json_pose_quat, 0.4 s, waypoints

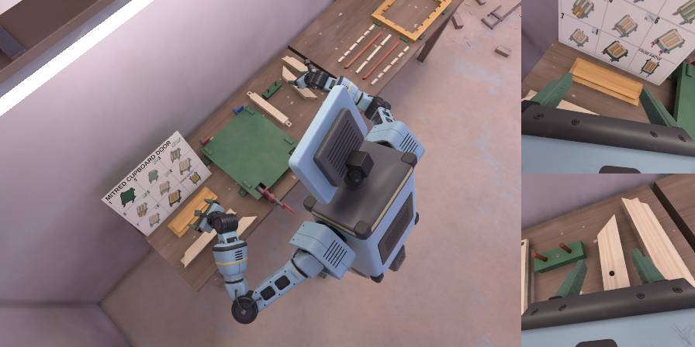R 653 -479 890, 73 -17 -66, -21 -98 1, 74. L 539 396 1004, 74 10 -67, 14 -99 1, 110. Base. Camera 82 496 2360, 25 -27 -93, -79 -61 -3
{"right": {"position": [0.653, -0.479, 0.890], "rotation": [0.049, 0.907, -0.096, 0.408], "gripper": 0.074}, "left": {"position": [0.539, 0.396, 1.004], "rotation": [0.025, -0.910, -0.064, -0.408], "gripper": 0.110}, "base": [0.000, 0.000, 0.000]}

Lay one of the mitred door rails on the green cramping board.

{"right": {"position": [0.647, -0.481, 0.841], "rotation": [0.045, 0.907, -0.102, 0.406]}}
